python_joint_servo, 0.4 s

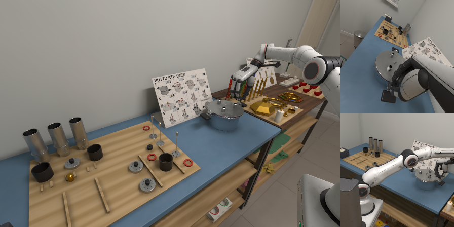R joints 57 57 39 -6 120 -145, 519 -488 152, -6 4 -100, 66 75 0, 19, tips 22 43 177, 34 83 178, 8 84 178, -14 61 80, -31 60 72. Torso joints 527. Base. Camera 383 532 571, 46 -73 -50, -84 -54 2
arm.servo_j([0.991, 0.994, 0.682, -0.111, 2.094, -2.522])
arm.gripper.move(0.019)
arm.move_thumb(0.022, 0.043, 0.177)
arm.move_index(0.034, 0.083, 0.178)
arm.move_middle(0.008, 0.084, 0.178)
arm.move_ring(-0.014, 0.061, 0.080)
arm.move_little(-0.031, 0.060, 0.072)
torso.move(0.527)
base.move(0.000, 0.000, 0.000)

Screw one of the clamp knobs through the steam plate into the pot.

arm.servo_j([0.992, 0.994, 0.708, -0.095, 2.062, -2.519])
arm.gripper.move(0.004)
arm.move_thumb(0.023, 0.053, 0.175)
arm.move_index(0.033, 0.077, 0.177)
arm.move_middle(0.008, 0.079, 0.175)
arm.move_ring(-0.015, 0.061, 0.079)
arm.move_little(-0.030, 0.059, 0.072)
